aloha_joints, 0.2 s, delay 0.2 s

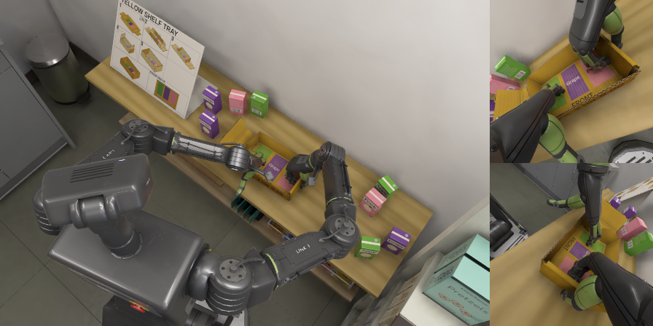R joints 65 39 -80 61 105 -68 -68, 519 -241 818, -13 -14 -98, 11 98 -16, 9, tips 18 28 125, 22 53 121, 6 52 120, -10 44 56, -22 42 51. L joints 68 2 -95 77 49 -74 76, 462 -89 822, -27 4 -96, -96 11 27, 96, tips 15 36 106, 21 -130 107, 4 -131 107, -12 -131 104, -30 -123 86. Torso joints 458. Base. Camera -112 -340 2116, 43 20 -88, 40 -92 -1
[1.190, 0.035, -1.652, 1.349, 0.847, -1.296, 1.320, 1.00, 0.015, 0.036, 0.106, 0.021, -0.130, 0.107, 0.004, -0.131, 0.107, -0.012, -0.131, 0.104, -0.030, -0.123, 0.086, 1.126, 0.679, -1.397, 1.063, 1.828, -1.192, -1.192, 0.10, 0.018, 0.028, 0.125, 0.022, 0.053, 0.121, 0.006, 0.052, 0.120, -0.010, 0.044, 0.056, -0.022, 0.042, 0.051, 0.458, 0.000, 0.000, 0.000]

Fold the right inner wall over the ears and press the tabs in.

[1.183, 0.034, -1.648, 1.331, 0.872, -1.295, 1.302, 1.00, 0.015, 0.036, 0.106, 0.021, -0.130, 0.107, 0.004, -0.130, 0.109, -0.012, -0.131, 0.104, -0.031, -0.125, 0.083, 1.145, 0.739, -1.403, 1.202, 1.768, -1.143, -1.121, 0.11, 0.018, 0.028, 0.125, 0.022, 0.054, 0.121, 0.006, 0.054, 0.120, -0.010, 0.044, 0.056, -0.021, 0.042, 0.051, 0.458, 0.000, 0.000, -0.001]
